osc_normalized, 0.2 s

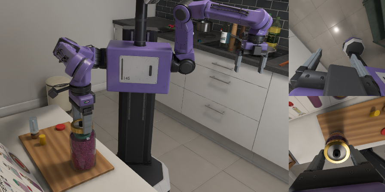R 643 -191 184, 1 0 -100, -82 -57 0, 75. L 343 476 314, 0 0 -100, 0 -100 0, 94. Base. Camera 1463 -9 687, -91 3 -42, 1 100 6

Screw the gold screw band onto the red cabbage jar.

[0.000, -0.006, 0.001, 0.010, -0.007, -0.633, -0.38, 0.000, 0.000, 0.000, 0.000, 0.000, 0.000, -1.00, 0.000, 0.000, 0.000]
